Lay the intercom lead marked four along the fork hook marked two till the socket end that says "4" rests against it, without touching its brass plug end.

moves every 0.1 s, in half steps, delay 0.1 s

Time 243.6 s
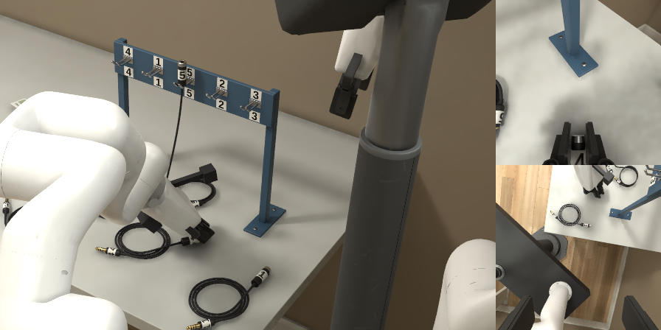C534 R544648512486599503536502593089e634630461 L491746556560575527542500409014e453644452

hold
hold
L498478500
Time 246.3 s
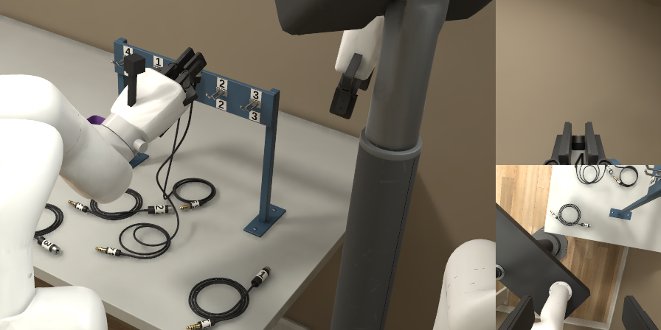C534 R544648512486599503536502593089e634630461 L485661562559448561572500431014e438630439

L512550520506498494500
L508526510
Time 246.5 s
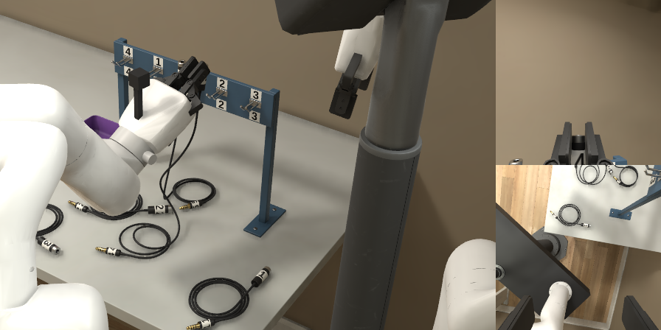C534 R544648512486599503536502593089e634630461 L486665564557445561573500432014e438633442

L504514504
hold
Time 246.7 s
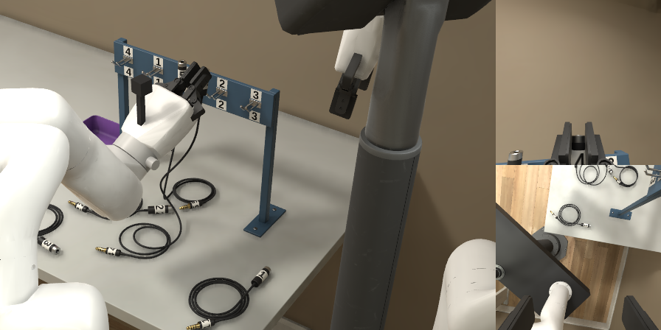C534 R544648512486599503536502593089e634630461 L487667565557444560573500432014e438636445

hold
hold
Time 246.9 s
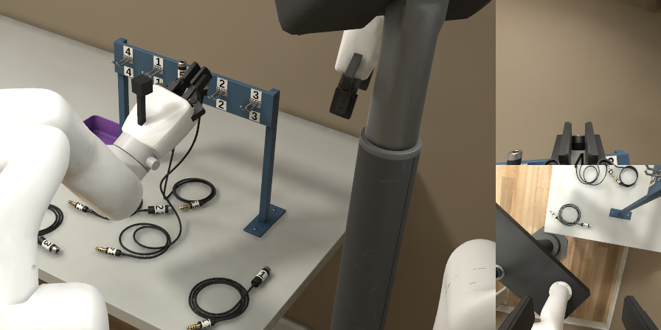C534 R544648512486599503536502593089e634630461 L487668565557444560573500431014e438636445

L506502512
L512504524502500498500
L518504532
